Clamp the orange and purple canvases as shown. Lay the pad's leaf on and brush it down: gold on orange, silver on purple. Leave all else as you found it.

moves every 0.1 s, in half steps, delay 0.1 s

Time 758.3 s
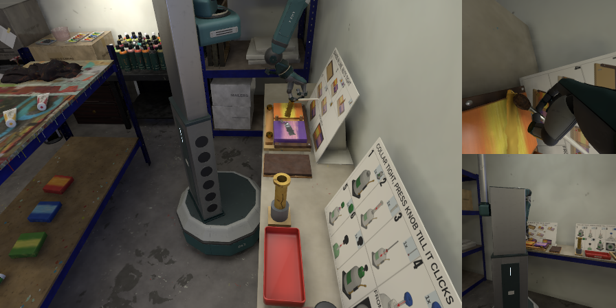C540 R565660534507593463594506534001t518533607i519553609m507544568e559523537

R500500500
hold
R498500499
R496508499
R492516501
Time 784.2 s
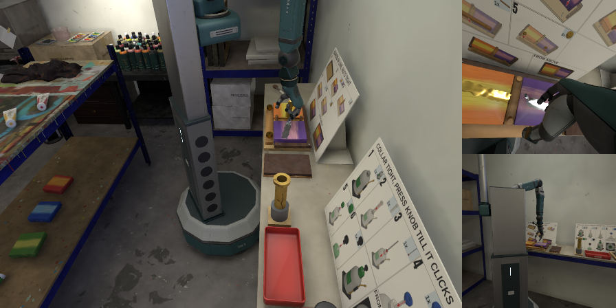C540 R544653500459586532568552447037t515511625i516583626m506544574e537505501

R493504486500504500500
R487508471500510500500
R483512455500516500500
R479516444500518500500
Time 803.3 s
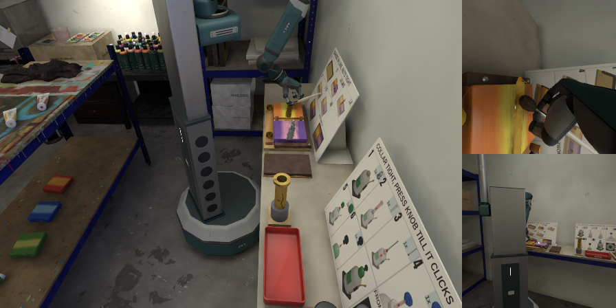C540 R562663530521585452590503544001t518535606i519556608m507545563e560533534

R494512479
R498518493
R498512499
hold
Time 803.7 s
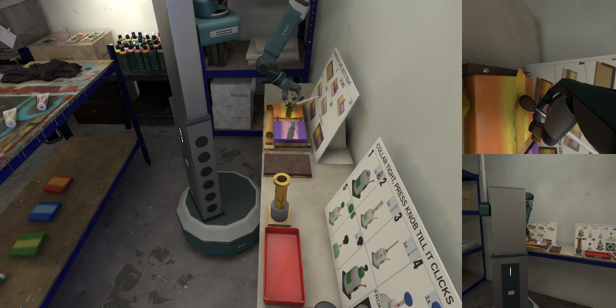C540 R560664526519585451592503540001t518535606i519556608m507545563e560535530

R498488493500502500500
R497480487500504500500
R494486479500508500500
R492500475500508500500
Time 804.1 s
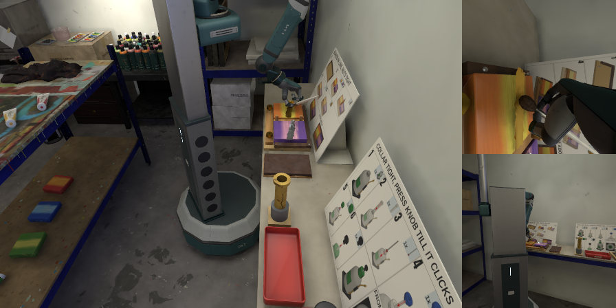C540 R560663525518585451592503538001t518535606i519556608m507545563e559534529

R494512482500506500500
R496516492
R498512499
R500502497
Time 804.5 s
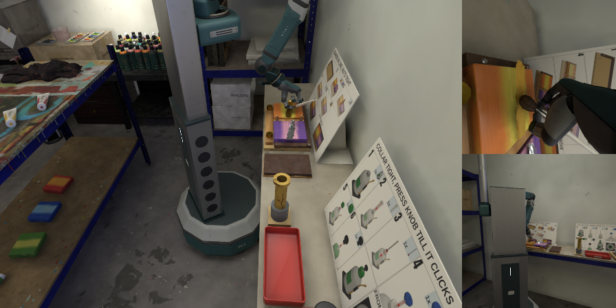C540 R559664522516585450594503534001t518535606i519556608m507545563e558535525

R498490493500502500500
R497480487500504500500
R494486479500508500500
R492500475500508500500
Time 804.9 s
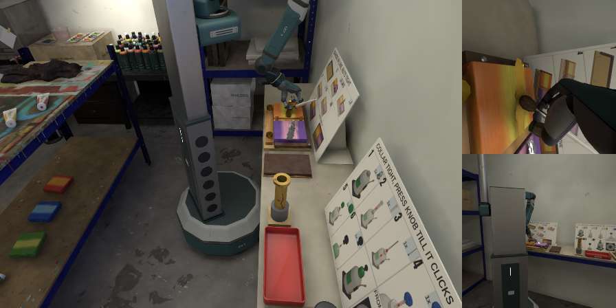C540 R558663520515585450594503533001t518535606i519556608m507545563e558534524

R494512482500506500500
R496516492
R498512499
R498504499
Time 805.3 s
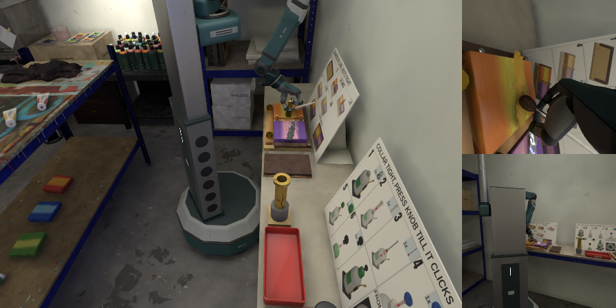C540 R557664517513585449596503529001t518535606i519556608m507545563e557535521

R498490493500502500500
R496480489500504500500
R494486479500508500500
R491500474500510500500
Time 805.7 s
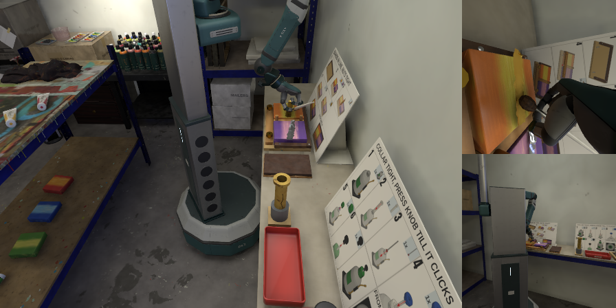C540 R557663516512585449596503528001t518535606i519556608m507545563e556534520

R494512482t500504499i501494496
R498516493
R498512499
R498502499
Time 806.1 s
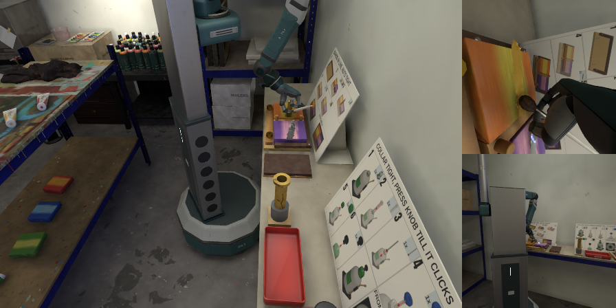C540 R555664512510585449597503524001t518534606i519555607m507545563e555535516

R498488493500502500500
R497480487500504500500
R494488482500506500500
R491502477500508500500
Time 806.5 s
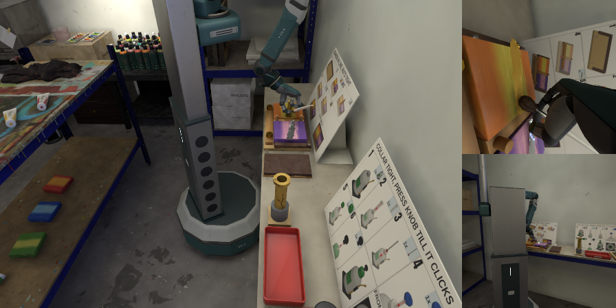C540 R555663511509585448597503522001t517534607i519555607m507545563e555533515

R494512482
R498516493
R498512499t501505498i501495498
R500502500
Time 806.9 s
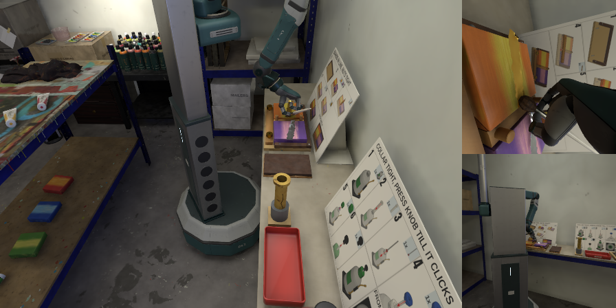C540 R554664508507585448598503519001t517534607i519555607m507545563e553535512

R500492500
R500484500
R500480500
R500480500
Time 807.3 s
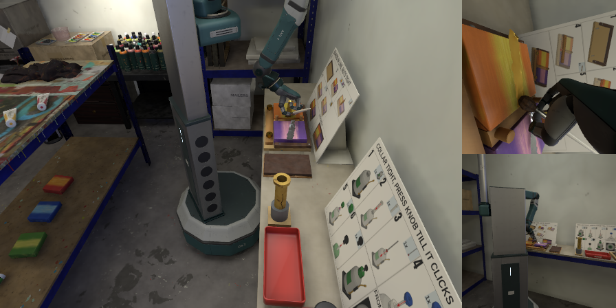C540 R554663508507585448598503519001t518534607i519555607m507545563e553534512

hold
hold
R498500499
hold
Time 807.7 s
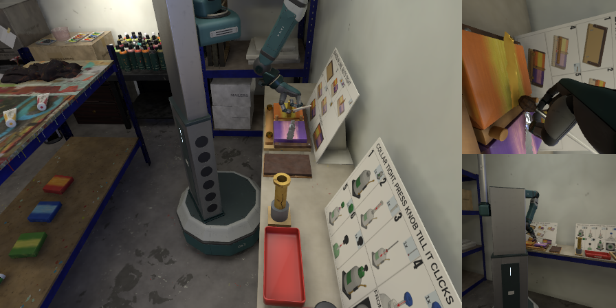C540 R554661508507585448598503519001t518534607i519555607m507545563e553531512

hold
hold
R496506505
R492512509
R494514508
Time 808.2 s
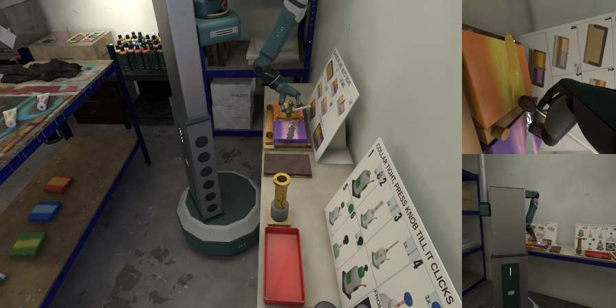C540 R553661509507585448598503519001t518534607i519555607m507545563e553532512

R497512503
R499512502
R500512500
R502510501
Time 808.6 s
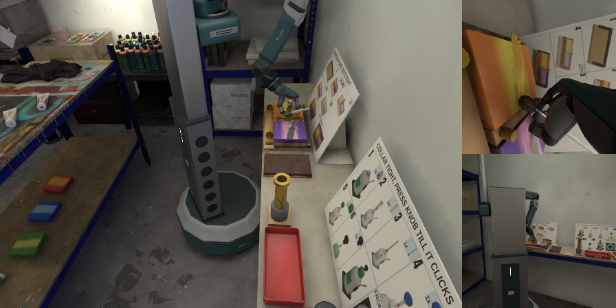C540 R553664509508585448598503519001t518534607i519555607m507545563e554535513

R500510500t501506497
hold
hold
hold
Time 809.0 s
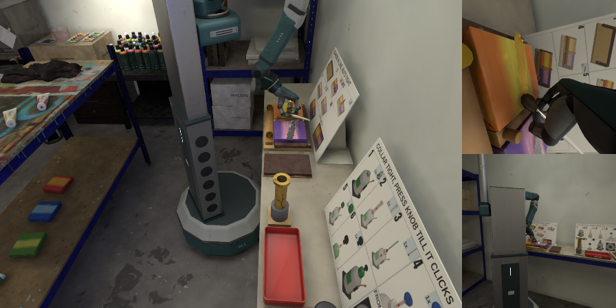C540 R553666509508585448598503519001t518534606i519555607m507545563e554537513

R501490506500498500500
R503484513500496500500
R505488522500492500500
R505500528500490500500
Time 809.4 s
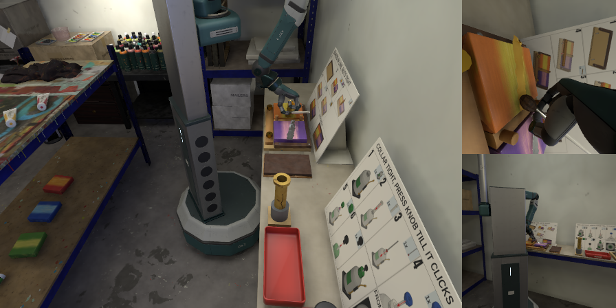C540 R553664511509585448598503521001t518534606i519555607m507545563e554535514

R506510521500492500500
R502514510
R500510503
hold
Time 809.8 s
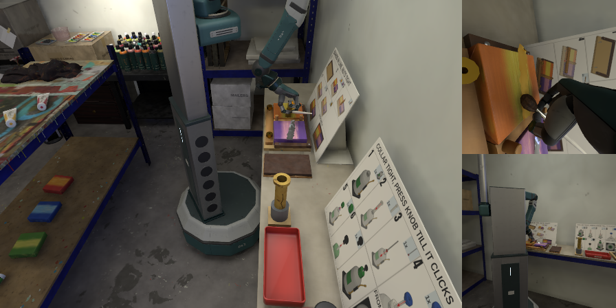C540 R554665514511585449597503525001t518534606i519555607m507545563e556537517

R502492504500498500500
R504484511500496500500
R506488518500494500500
R506500524500492500500
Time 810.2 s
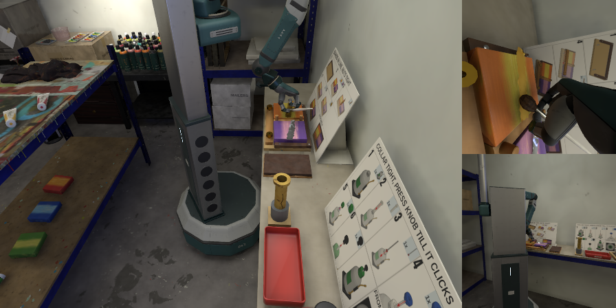C540 R554664516512585449596503527001t518534606i519555607m507545563e556536518

R506510518
R504514508500496500500
R500510503
R499502502
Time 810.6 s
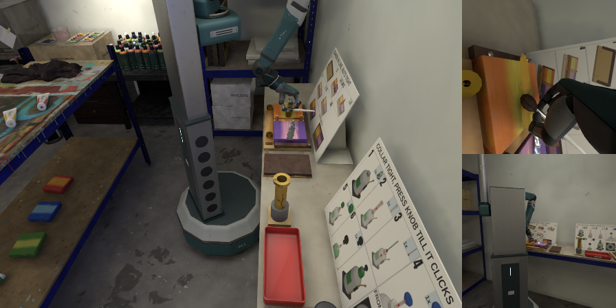C540 R555666519513585449595503530001t518534606i519555607m507545563e557537522

R500486503
R504476508500498500500
R514482527500490500500
R523494548498482499500
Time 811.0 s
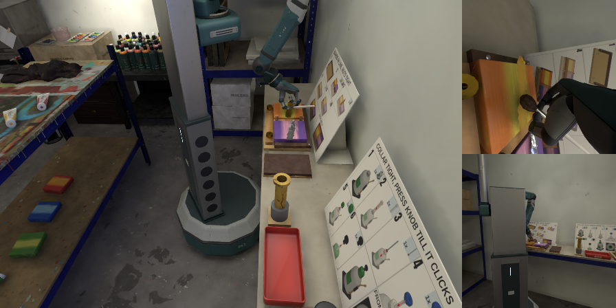C540 R556663520514585450595503532001t518534606i519555607m507545563e558535523

R525502560498478499500
R524504562500478500500
R522502552500482500500
R518502538500488500500
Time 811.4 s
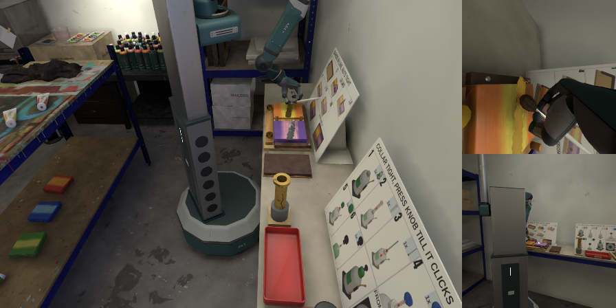C540 R561663532522585452589503546001t518534606i519555607m507545563e560534534

R508502522500494500500
R502500510
hold
R499500502500500500500
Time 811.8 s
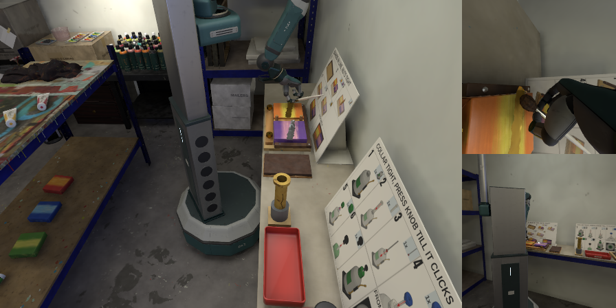C540 R563663535524585453587503549001t518534606i519555607m507545563e561534539

hold
R503504503
R505508504500498500500
R505512507
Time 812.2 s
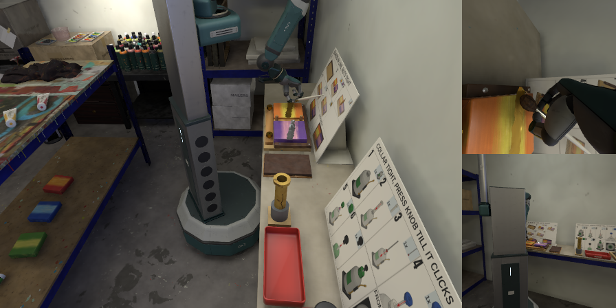C540 R563664536524585453587503550001t518534606i519555607m507545563e561534539

R505510504
R501506496500502500500
R496502486500504500500
R494500482500506500500
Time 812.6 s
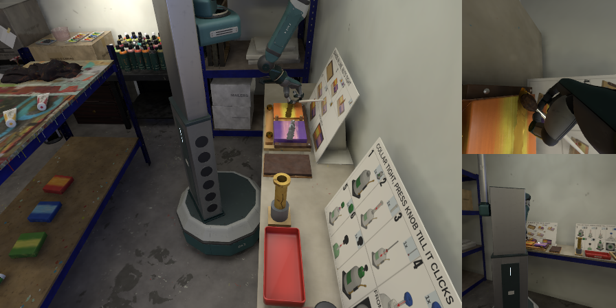C540 R564665535524585453587503550001t518534606i519555607m507545563e561536540

R494500479500508500500
R494500479500508500500
R494500479500506500500
R493500481500506500500
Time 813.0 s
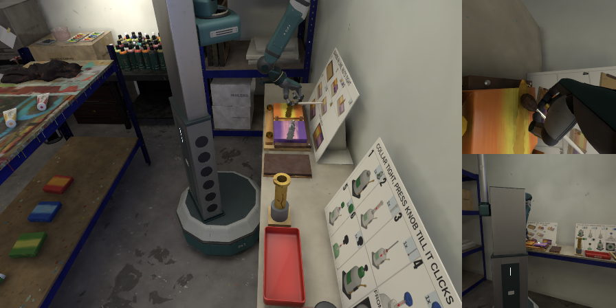C540 R562665532522585452589502545001t518534606i519555607m507545563e561536536

R494500482500506500500
R496500489
R498500493
hold
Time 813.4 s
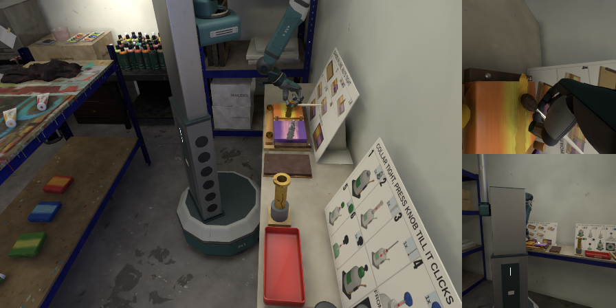C540 R561665529520585451591503542001t518534606i519555607m507545563e560536533

hold
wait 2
R498500490500504500500
R494500479500508500500
R491500474500510500500
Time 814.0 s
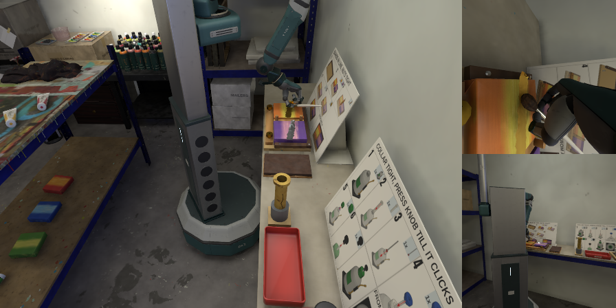C540 R561665527519585451591503541001t518534606i519555607m507545563e560536532

R492500472500510500500
R492500472500510500500
R492500472500508500500
R492500472500508500500
